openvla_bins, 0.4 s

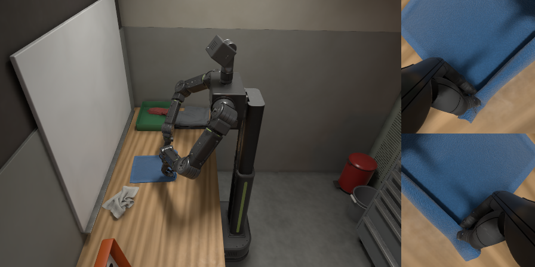R -192 142 1847, 57 67 49, -81 55 19, 0, tips 14 31 104, 18 42 105, 3 40 105, -11 38 102, -23 39 92. L -179 246 1704, 56 62 55, 83 -42 -38, 0, tips 15 -30 105, 18 -44 106, 3 -40 105, -11 -39 102, -23 -40 91. Base. Camera 1254, 2 -81 -59

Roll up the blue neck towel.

116 136 132 130 145 105 0 128 128 128 128 128 128 128 128 128 128 128 128 128 128 128 115 135 132 129 144 103 0 128 128 128 128 128 128 128 128 128 128 128 128 128 128 128 128 128 128
